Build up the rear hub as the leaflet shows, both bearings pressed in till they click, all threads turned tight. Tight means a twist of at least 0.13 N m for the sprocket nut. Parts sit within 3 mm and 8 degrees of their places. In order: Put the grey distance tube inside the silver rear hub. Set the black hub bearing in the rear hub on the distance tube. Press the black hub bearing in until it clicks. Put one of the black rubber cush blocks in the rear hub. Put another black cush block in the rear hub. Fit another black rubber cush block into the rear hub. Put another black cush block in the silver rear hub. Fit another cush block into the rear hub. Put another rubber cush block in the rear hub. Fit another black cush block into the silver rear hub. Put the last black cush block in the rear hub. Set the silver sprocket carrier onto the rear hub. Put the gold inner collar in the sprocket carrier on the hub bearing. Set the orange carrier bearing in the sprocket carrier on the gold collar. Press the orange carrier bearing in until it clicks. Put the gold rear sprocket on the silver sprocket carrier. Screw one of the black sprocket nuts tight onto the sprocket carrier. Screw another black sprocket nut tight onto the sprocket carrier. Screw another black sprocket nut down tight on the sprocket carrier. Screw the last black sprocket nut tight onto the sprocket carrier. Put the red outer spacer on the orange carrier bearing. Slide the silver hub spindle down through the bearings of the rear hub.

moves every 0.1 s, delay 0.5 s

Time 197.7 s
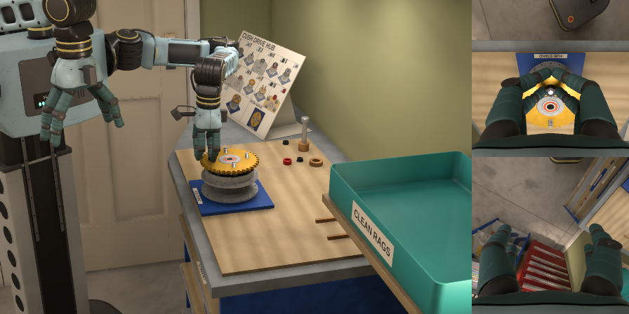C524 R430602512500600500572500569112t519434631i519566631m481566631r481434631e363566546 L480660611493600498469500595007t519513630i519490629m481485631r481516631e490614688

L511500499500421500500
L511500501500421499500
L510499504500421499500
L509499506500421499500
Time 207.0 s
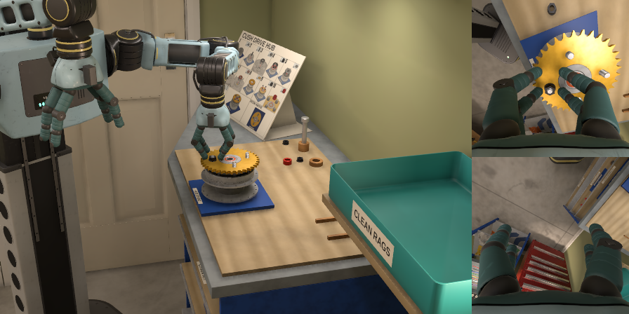C524 R430601512500600500572500569112t519434631i519566631m481566631r481434631e364567546 L485660617499600507599500512023t519520631i519480631m481480631r481520631e490615689

hold
hold
hold
hold
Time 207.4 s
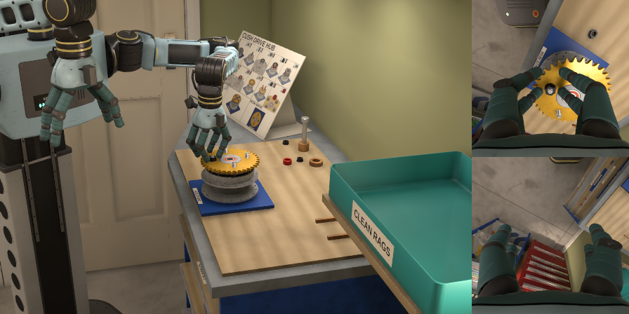C524 R430601512500600500572500569112t519434631i519566631m481566631r481434631e364567546 L482660615495600504563500578023t519520631i519480631m481480631r481520631e490615689

L499499500500502500500t500495500i500505500m500505500r500496500
L499499501500505500500
L500499502500513500500i500505500r500496500
L501500503500524500500t500495500i500505500m500505500r500496500
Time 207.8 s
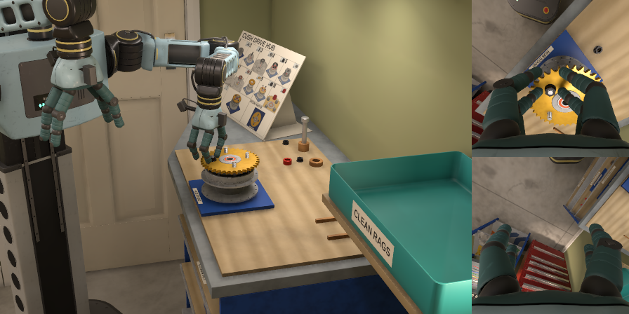C524 R430601512500600500572500569112t519434631i519566631m481566631r481434631e364567546 L481660615494600503550500587023t519520631i519480631m481480631r481520631e490616689

L504500505500540500500t500495500i500505500m500505500r500496500
L506500506500555500500m500501500r500496500
L508499506500567500500t500499500i500503499m500504499r500497499
L509500504500574500500t500497498i500507497m500509496r500492497
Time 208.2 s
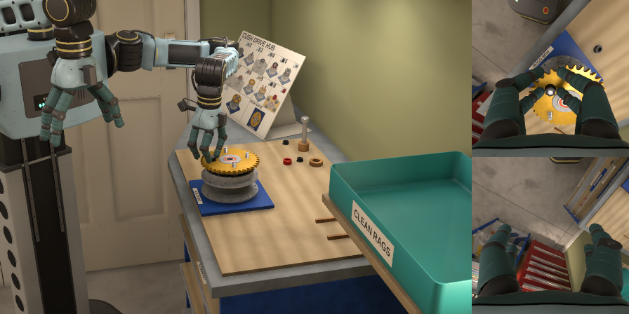C524 R430601512500600500572500569112t519434631i519566631m481566631r481434631e364567546 L481660615494600504554500584015t519515631i519484631m481484631r481517631e490616689

L510500502500577500500t500494496i500512494m500516493r500486494
L510500500500579500500t500493496i500513493m500517492r500485493e500498499
L510499498500579500500i500509496e500497498
L510499495499579500500t500502501i500498501m500507498r500495498e500497499
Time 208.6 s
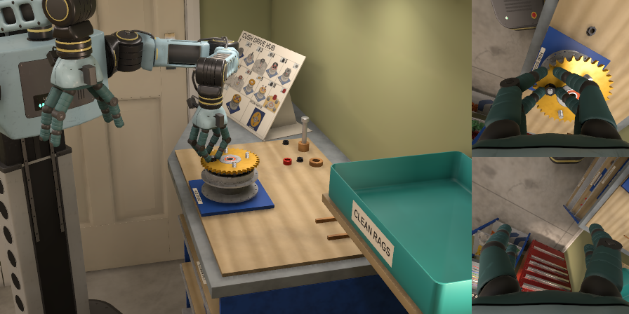C524 R430601512500600500572500569112t519434631i519566631m481566631r481434631e364567546 L483660617496600506588500547005t519511631i519489631m481484632r481515631e490616689

L508499493499579500500t500504502i500496502m500505499r500498499e501496498
L507499492499579500500m500505498
L505499490499580499500t501500500i500499500m500508497r500494498
L503499489499580499500t500495497i500507496m500514494r500488495
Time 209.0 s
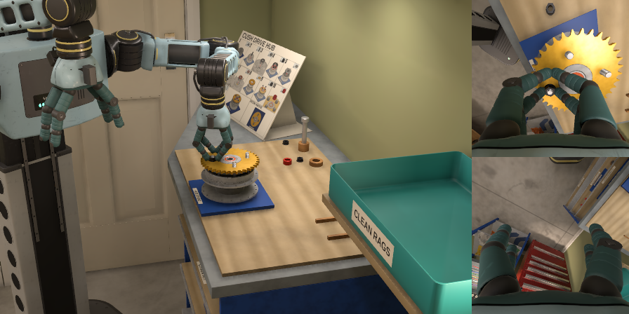C524 R430601512500600500572500569112t519434631i519566631m481566631r481434631e363566545 L487660617501600507594501467000t519508628i519496628m481485631r481514630e490615689

L500499489499580499500t500492497i500510495m500517493r500485494
L498499489499579500500
L495499489500579500500t500498500i500503499m500513495r500490496
L493499490500579500500t500504501i500496502m500505498r500498499
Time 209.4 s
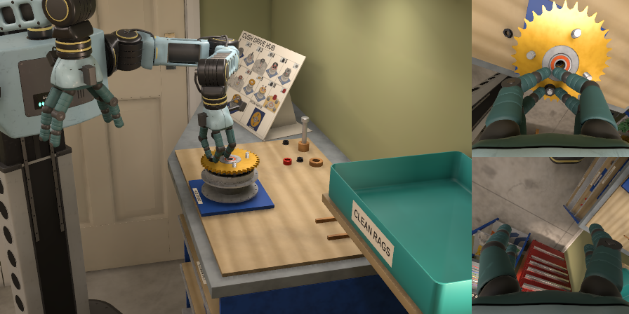C524 R430601512500600500572500569112t519434631i519566631m481566631r481434631e363566546 L489661614505600503538501407002t519511630i519492629m481485631r481515631e490614689

L491499492499580500500t500504501i500495501
L490499494499580500500i500497501r500497499
L488499496499580500500t500497499i500504498m500511496r500491497e500499498
L487499498499580501500t500493497i500511495m500516493r500484494e500498499
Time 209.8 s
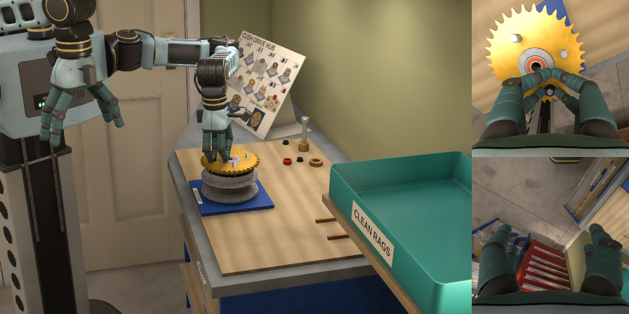C524 R430601512500600500572500569112t519434631i519566631m481566631r481434631e364567546 L489661611506600498455500411000t519508629i519495628m481485631r481514630e490615688

L487499501500579501500t500493497m500516493e500498498
L488499504500579500500i500507497e500499498
L489499506500579500500t500501501i500498501m500506498r500494498e500500499
L490499508500579500500t500504502i500495502m500504499r500496499e500500499
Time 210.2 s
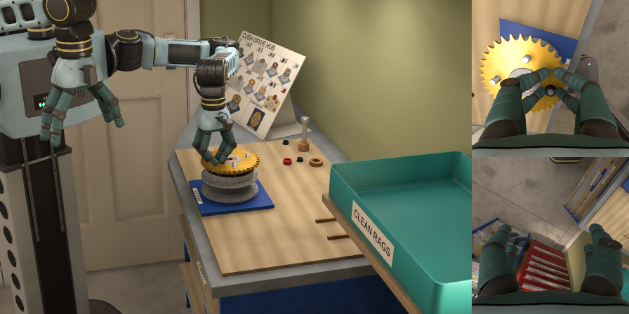C524 R430602513500600500572500569112t519434631i519566631m481566631r481434631e364566546 L486661608502600494403500475002t519511630i519492629m481486631r481516631e490615687

L492499509500573501500e500500499
L494500509500564501500t499500500i500500501m500507498r500493498e500500500
L496500507500544501500t500495498i500507497m500513495r500487495e500500499
L498500504500525500500t500492496i500511495m500516493r500483493e500500499
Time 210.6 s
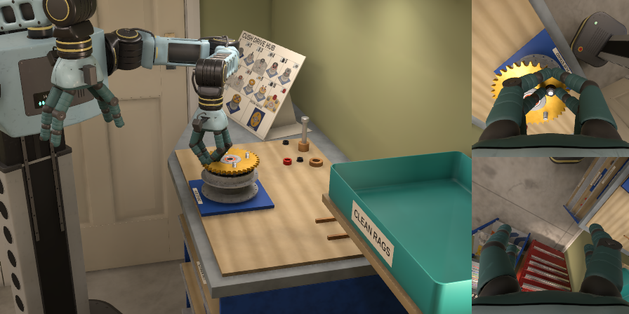C524 R430602512500600500572500569112t519434631i519566631m481566631r481434631e363566545 L483661609496600495417500556000t519508629i519495628m481486630r481515631e490614688

L499500502500511500500t500494497r500484493
Lt500498499i500503498m500512495r500488495
Lt500504502i500495502m500504499r500496499
L499499500
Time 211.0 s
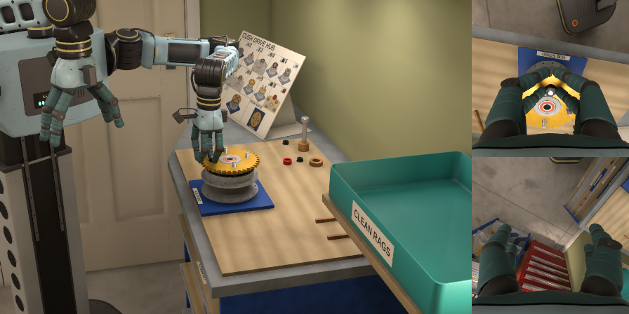C524 R430601512500600500572500569112t519434631i519566631m481566631r481434631e363566545 L481661612493600499477500597000t518509629i519495628m481486631r481515631e490614688

Lt500503501m500504499
Lt500497498i500504498m500510496r500489496
Lt500492496i500511495m500516493r500484493
Lt500493497
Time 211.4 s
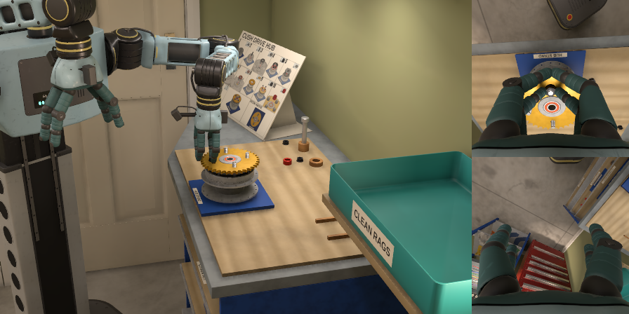C524 R430601512500600500572500569112t519434631i519566631m481566631r481434631e363565545 L481661612493600499483500599000t518509629i519495628m481486631r481515631e490614688

hold
Lt500500501i500501500m500508497r500491497
L499499500500497500500t500502501i500497501m500506498r500493498
L499498499500490500500t500506502i500492502m500502499r500497499
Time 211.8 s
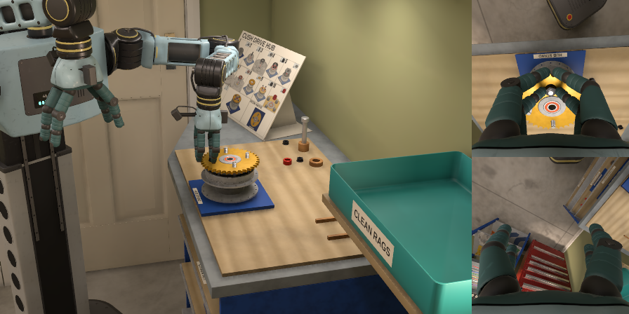C524 R430602512500600500572500569112t519434631i519566631m481566631r481434631e363565545 L481661612493600499483500599000t518508628i519495628m481487631r481515631e490614688

L500497497500478500500t500510502i500487503m500496500r500502500
L501497495500461500500t500510501i500487502m500494500r500504500
L503498493500445500500t500507501m500494500r500504500
L505499492500432499500
L508499493500425499500m500498500
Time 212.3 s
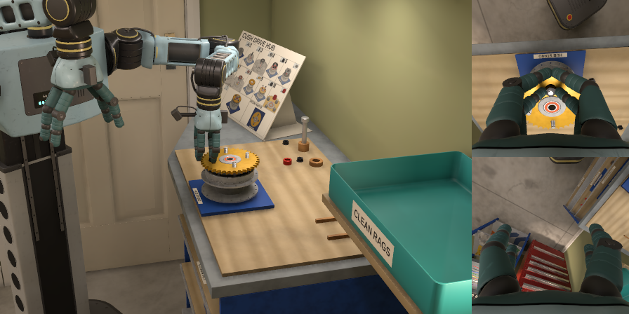C524 R430601512500600500572500569112t519434631i519566631m481566631r481434631e363565545 L481660612493600499481500598000t518509629i519494628m481486631r481516631e490614688

L509499495500422499500
L510499497500420500500e501497499
L511499499500420500500
L511499501500419500500
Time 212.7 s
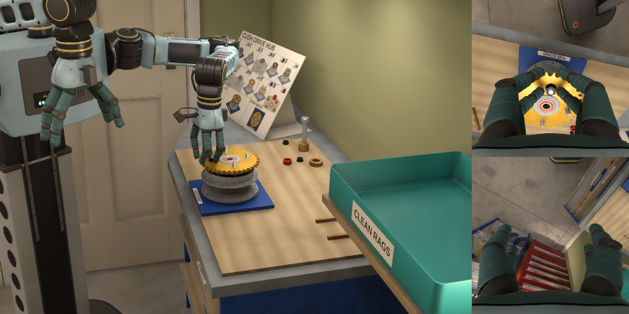C524 R430601512500600500572500569112t519434631i519566631m481566631r481434631e363565545 L481660610494600497443499582022t518520631i519481631m481481631r481519631e490615688

L510499504500419499500
L509500507500419499500
L507500509500419499500
L506499510500419499500
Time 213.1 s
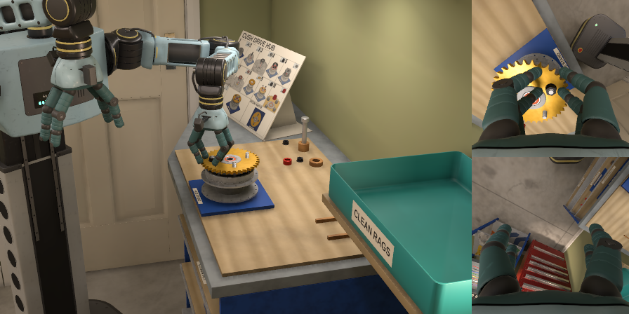C524 R430602512500600500572500569112t519434631i519566631m481566631r481434631e363566545 L485660608499600494401500513024t518520631i519480631m481480631r481520631e490614687

L503499511500419500500
L501499511500420500500
L498499512501420500500e500499500
L496500512501420500500e500498500
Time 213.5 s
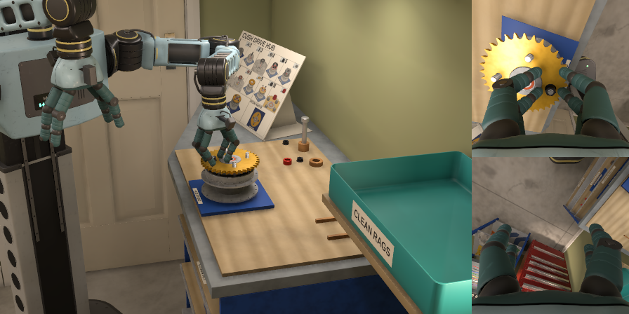C524 R430601512500600500572500569112t519434631i519566631m481566631r481434631e363566546 L488660609504600495426500433024t518520631i519480631m481480631r481520631e490614688

L494500511501419499500
L492500510501419499500
L489499507501419499500
L488499506501419500500
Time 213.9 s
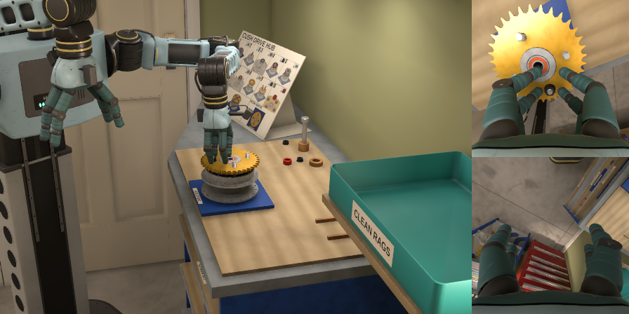C524 R430601512500600500572500569112t519434631i519566631m481566631r481434631e363566546 L490660613506600500503500400024t518520631i519480631m481480631r481520631e490615689

L487499503500419500500
L487499501500419500500
L487499498500419500500
L488500496501423500500e501499498
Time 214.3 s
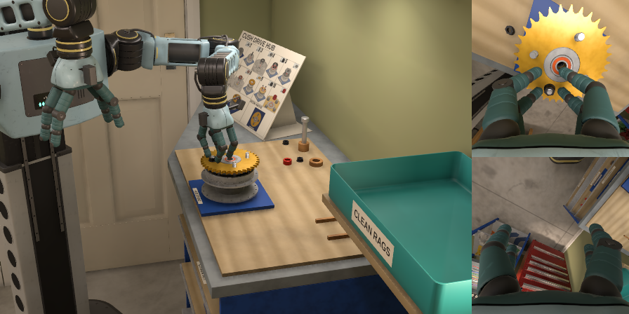C524 R430601512500600500572500569112t519434631i519566631m481566631r481434631e363566545 L488660616504600505578500437024t518520631i519480631m481480631r481520631e490614689

L490501495501429500500e501499498
L493502495500443500500
L495501496500463500500
hold
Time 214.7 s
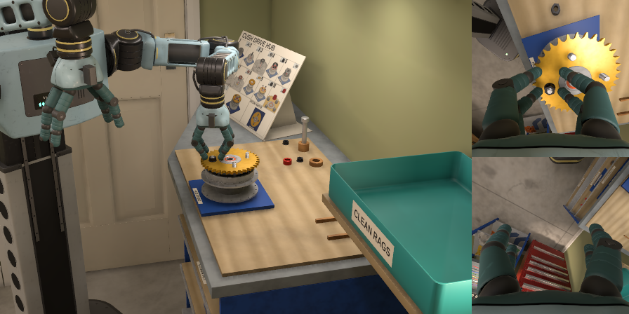C524 R430601512500600500572500569112t519434631i519566631m481566631r481434631e363566545 L484660617499600507598500519024t518520631i519480631m481480631r481520631e490615689

hold
hold
hold
hold
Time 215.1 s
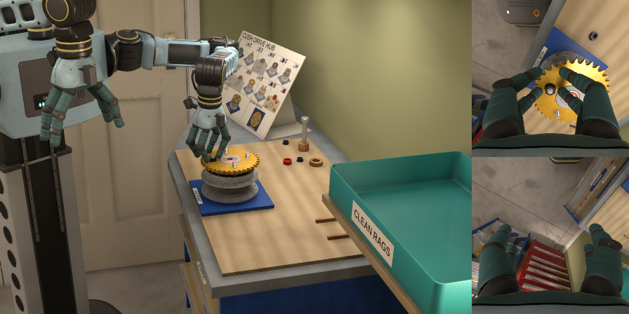C524 R430602512500600500572500569112t519434631i519566631m481566631r481434631e363566546 L482660615495600505561500579024t518520631i519480631m481480631r481520631e490615689

L499500501t500494500i500504500m500505500r500495500
L498501501
Lt500494500i500504500
Lt500494500i500504500m500505500r500495500
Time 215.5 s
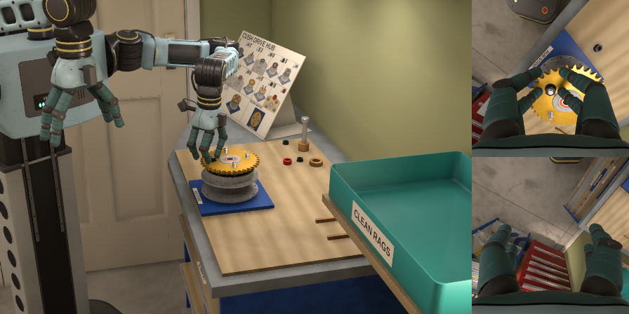C524 R430601512500600500572500569112t519434631i519566631m481566631r481434631e363566546 L481660615494600504552500585024t518520631i519480631m481480631r481520631e490615689

L499501501500505500500i500504500m500504500r500500501
L500501502500513500500i500504500m500505500r500501500
L502501503500529500500i500504501m500499500r500501500
L504501505500545501500t500497498i500503499m500504498r500495498
L507501506500561501500t500492496i500510495m500512495r500486495
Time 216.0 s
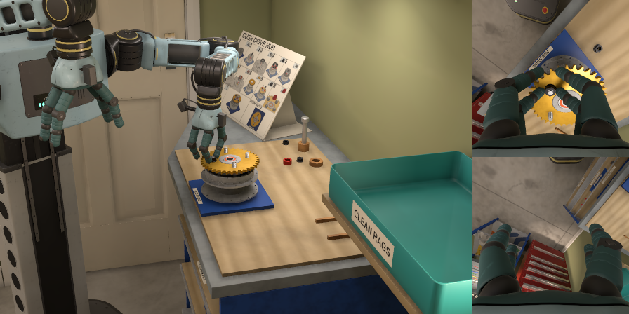C524 R430601512500600500572500569112t519434631i519566631m481566631r481434631e363566546 L481661615494600504553500585014t518514631i519484631m481484631r481516631e490615689

L509501506500572501500t500486493i500518490m500521490r500477490
L510500504500578500500t500485492i500521487m500526486r500472486
L511500501500581500500t500490495i500515492m500523489r500477489
L511500498500582500500t500498499i500505498m500513495r500487495
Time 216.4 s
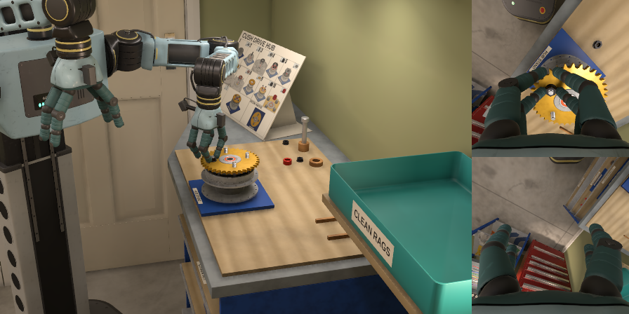C524 R430602512500600500572500569112t519434631i519566631m481566631r481434631e364567546 L482661615495600505566500575006t518510631i519488631m481486631r481517631e490615689

L510500496500582500500t500504502i500495502m500504499r500496499e501496498
L509500494500582499500
L508501492500582499500t500503501i500496501
L506501490500582499500t500499499i500502499m500510497r500491497
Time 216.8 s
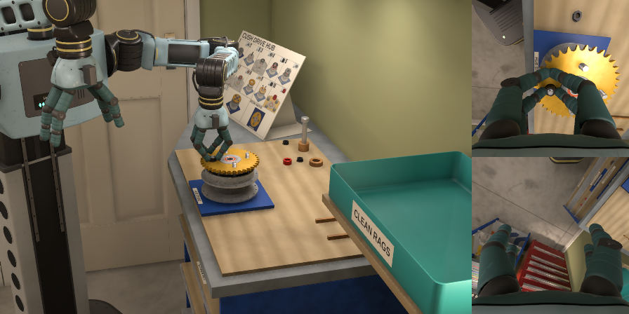C524 R430601513500600500572500569112t519434631i519566631m481566631r481434631e364567546 L485661617499600507599501510000t518504628i519493628m481487630r481514630e490615689

L503501489500582500500t500491496i500513494m500520492r500481492
L501501488499582500500t500486492i500522488m500528485r500473486
L499501488499582500500i500519489
L496500488499582500500t500495497i500509495m500519491r500482492
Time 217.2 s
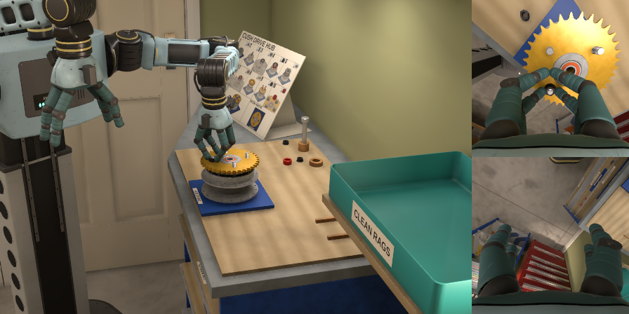C524 R430601513500600500572500569112t519434631i519566631m481566631r481434631e364567546 L488661616504600505572501430001t518507630i519490629m481485631r481515631e490614689

L493500489499582499500t500502501i500499500m500509497r500492497
L491500491499581500500t500505502i500494502m500505499r500497499e500499498
L490500493499581500500r500496499e500498499
L488501495499582500500t500499500i500501500m500510497r500492497e500498498
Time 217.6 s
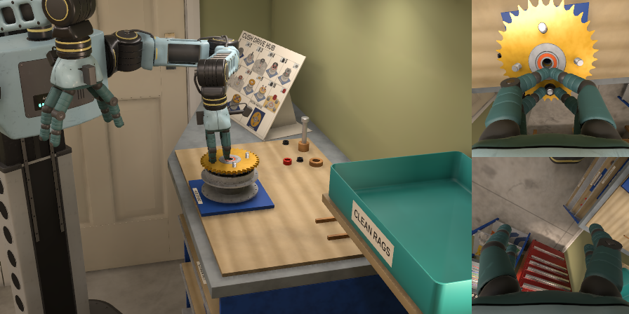C524 R430601513500600500572500569112t519434631i519566631m481566631r481434631e364567546 L489661612506600500492501400000t518504628i519494628m481486631r481513631e490615688

L487501497499581500500t500491496i500512494m500520491r500481491e500499499
L488501499499575501500t500486492i500521488m500527485r500473485
L489500501499566501500t500488493r500474486
L492500501499546501500t500495498i500509496m500518492r500482492
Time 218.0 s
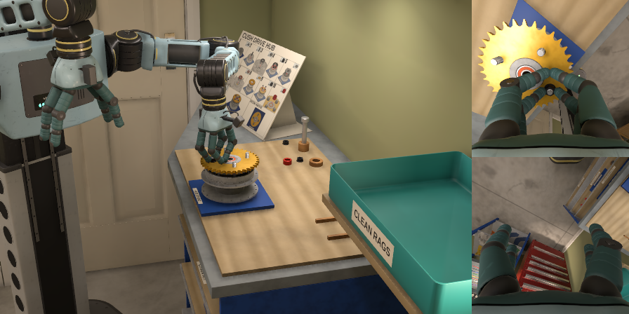C524 R430601513500600500572500569112t519434631i519566631m481566631r481434631e363566545 L487661609503600496419500442001t518507629i519491629m481485631r481515631e490615687

Lt500502501i500499501m500508497r500492497
Lt500505502i500494502m500504499r500496499
hold
Lt500501500i500500499m500509497r500491497
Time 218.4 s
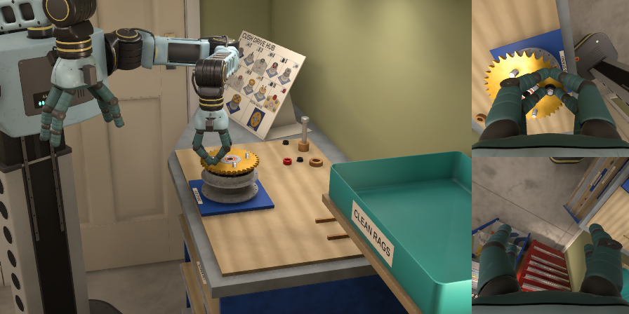C524 R430601513500600500572500569112t519434631i519566631m481566631r481434631e363566545 L484661608499600494402500522000t518504627i519493627m481487630r481514631e490614687

Lt500492497i500512495m500519492r500481492
Lt500486493i500521489m500527486r500473486
Lm500526486r500473486
Lt500494497i500509496m500519491r500480491
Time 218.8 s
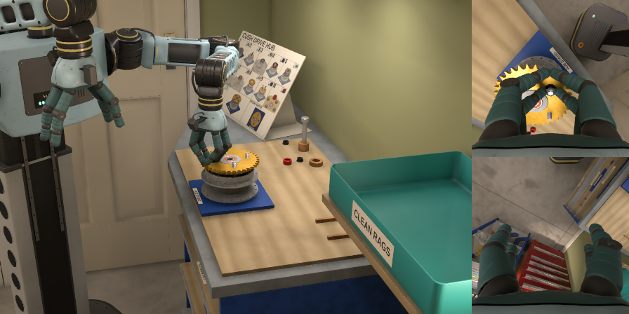C524 R430601513500600500572500569112t519434631i519566631m481566631r481434631e363566545 L483661609496600495414500551001t518507629i519491629m481486631r481515631e490614687

Lt500501501i500499501m500509497r500490497
L499500500500496500500t500503501i500497501m500507497r500491497
L500498499500489500500t500508502i500492502m500502499r500496499
L502498498500476500500t500513502i500488503m500496500r500502500
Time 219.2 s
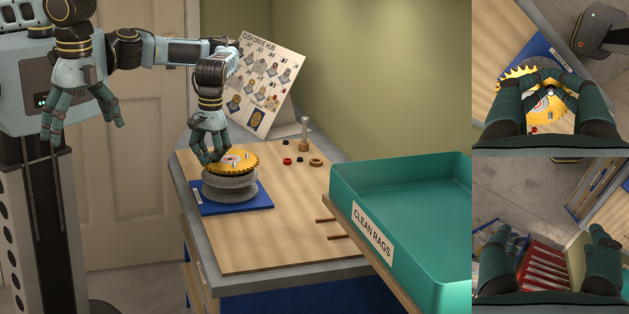C524 R430601513500600500572500569112t519434631i519566631m481566631r481434631e363566545 L483661609496600495414500551000t518505628i519494627m481487631r481515631e490614687

L505498498500459500500t500513502i500487503m500494500r500504500
L508498499500443499500i500491502m500494500r500505500
L510499501500432499500i500496501m500496501
L510499502500429499500t500501500m500499500r500501500
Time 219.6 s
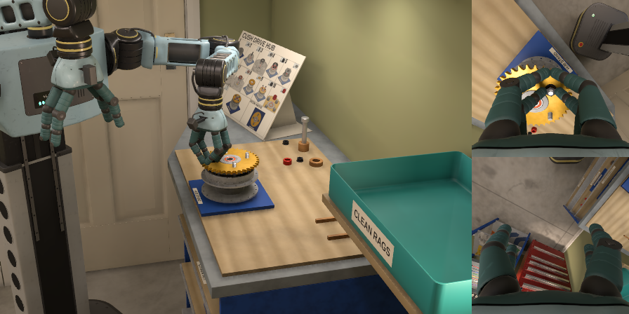C524 R430601513500600500572500569112t519434631i519566631m481566631r481434631e363566545 L483661609496600495412499548001t518508629i519491628m481486631r481515631e490614687

L509500504500432500500
L506500504500446500500t500499500e501497500
Re504504501 L503500503500465500500i500501500e501497500
Lt500499500
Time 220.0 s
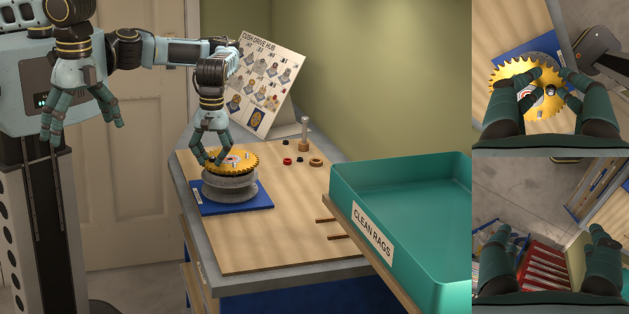C524 R430602512500600500572500569112t519434631i519566631m481566631r481434631e363566545 L485660608500600494400500499025t518521631i519480631m481480631r481520631e490614687

hold
hold
hold
hold
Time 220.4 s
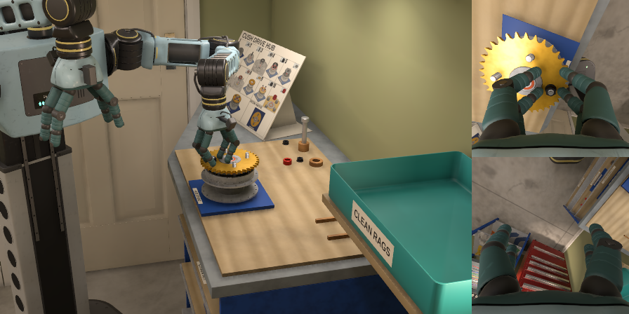C524 R430602512500600500572500569112t519434631i519566631m481566631r481434631e363566546 L488660609504600495421500439024t518520631i519480631m481481631r481520631e490614688

L499501501t500495500i500505500m500504500r500495500
L498502501
L498502501t500495500i500505500m500504500r500495500
Lt500495500i500505500m500504500
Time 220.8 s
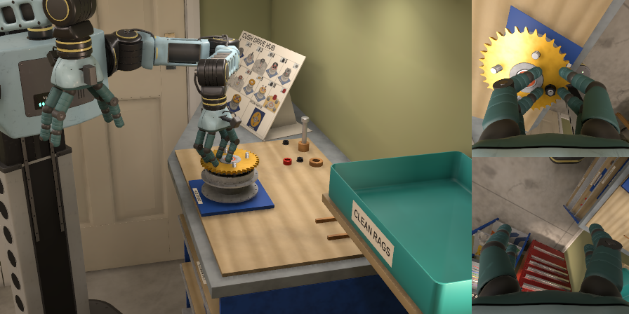C524 R430601512500600500572500569112t519434631i519566631m481566631r481434631e363566546 L488660609504600495423500436023t518520631i519480631m481481631r481520631e490614688

Lt500495500i500505500m500504500r500500499
L499502501500502500500t500498499i500504498m500504499r500495498
L498502500500511500500t500490494i500518491m500519491r500480491
L496502499500521500500t500480488i500531479m500533480r500465479
L495501498500529500500t500474483i500537470m500542468r500457467
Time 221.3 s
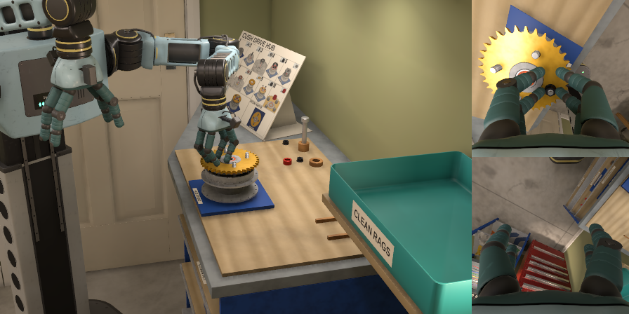C524 R430601512500600500572500569112t519434631i519566631m481566631r481434631e363566546 L488661609504600495423500436012t518514631i519485631m481484631r481516631e490614688

L494501498499532500500t500480487i500529477m500539472r500460471
L496501499499525500500t500486492i500521485m500532480r500467480
Lt500493496i500513492m500524487r500475487
L498501500t500499499i500504497m500516493r500483493
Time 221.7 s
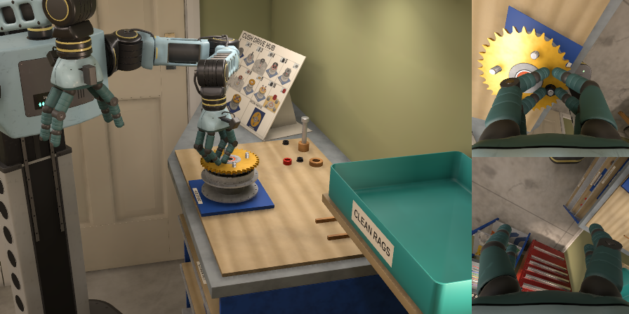C524 R430602512500600500572500569112t519434631i519566631m481566631r481434631e363566546 L487661609503600495416500446000t518507627i519496627m481487630r481513630e490614688

Lt500505502i500494502m500506498r500493498
Lt500508502i500490503m500502499r500497499
hold
Lt500493496i500511494m500520491r500479490
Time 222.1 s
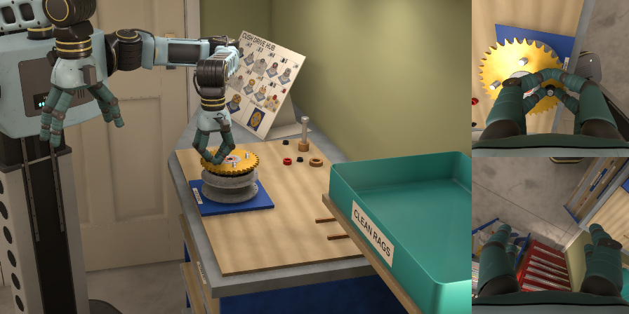C524 R430601513500600500572500569112t519434631i519566631m481566631r481434631e363566546 L486661608502600494406500467000t518507627i519496626m481487630r481513630e490614688

Lt500478488i500530480m500535478r500464477
Lt500473484i500537471m500542469r500458468
Lt500480488i500528477r500459469
L499501501500506499500t500486492i500520485m500535478r500465477
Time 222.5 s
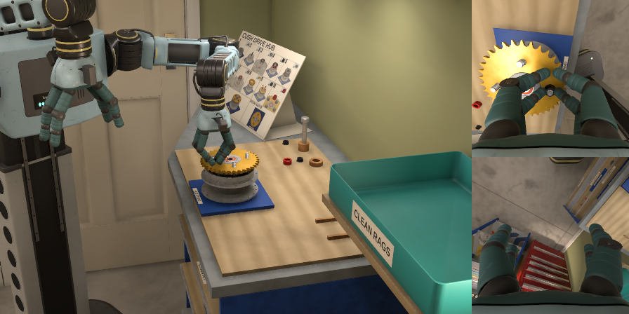C524 R430601512500600500572500569112t519434631i519566631m481566631r481434631e363566546 L486661608501600494405499469009t518514629i519488629m481485630r481514630e490614688

L497501500500514499500t500492496i500512491m500527485r500473484
L496501500500523500500t500498499i500504497m500519491r500481491
L495501500500528500500t500505502i500495501m500510496r500490496
L496501500500526500500t500509504i500488505m500503500r500497500
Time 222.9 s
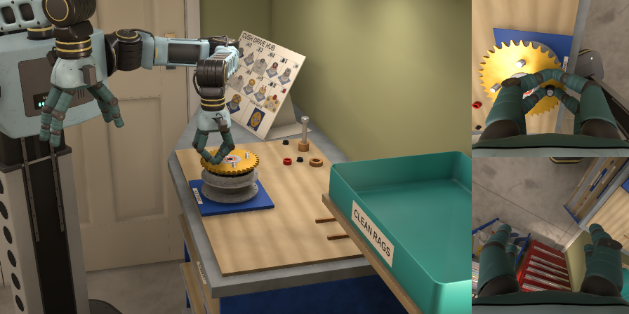C524 R430601512500600500572500569112t519434631i519566631m481566631r481434631e363566546 L486661608501600494405499469000t518507626i519497625m481486630r481513630e490614688

Lr500497499
L498501501t500494497i500509496m500520491r500480491
Lt500478488i500529480m500536477r500464477
Lt500473482i500537470m500542467r500457467
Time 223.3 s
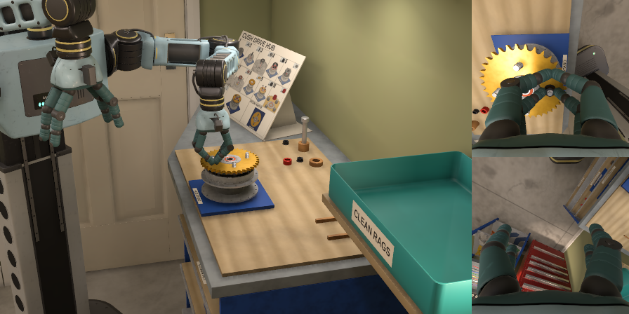C524 R430601512500600500572500569112t519434631i519566631m481566631r481434631e363566546 L485661608500600494401500487000t518508627i519495625m481486630r481513630e490614688

Lt500482489i500525480m500539472r500460471
Lt500489494i500517488m500533480r500467479
Lt500495498i500509495m500525487r500475487
Lt500501501i500501500m500516493r500483493
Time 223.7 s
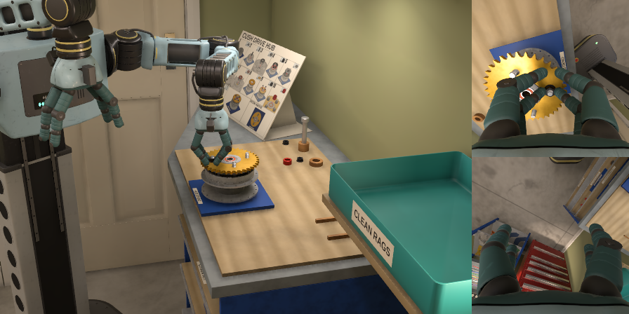C524 R430601512500600500572500569112t519434631i519566631m481566631r481434631e363566546 L485661608500600494400500502000t518507626i519496625m481486630r481513630e490614687

Lt500507503i500491504m500507498r500493497
L499501501500501500500t500509504i500487505m500503499r500497499
L498501501499512500500t500506502i500491503m500505498r500495498
L495501502499527500500t500490495i500513492m500523488r500476488
L495501502499530500500t500476486i500532477m500538475r500462474
L496501502500522500500t500474483i500536472m500542468r500458467
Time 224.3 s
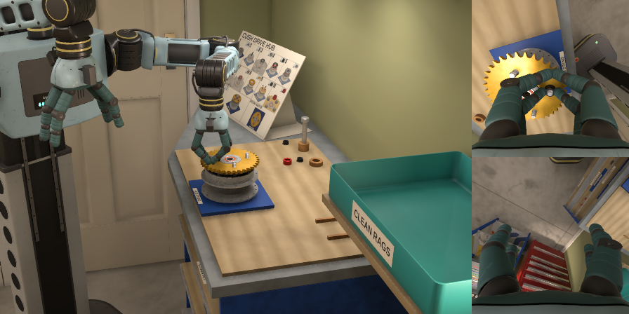C524 R430601512500600500572500569112t519434631i519566631m481566631r481434631e363566546 L485661608500600494400500502000t518510627i519495625m481486630r481513630e490614687

L498501501500512500500t500482489i500526480m500541470r500459469
Lt500488493i500518488m500535478r500465477
Lt500494497i500510494m500527485r500472484
Lt501500500i500502499m500519491r500480491
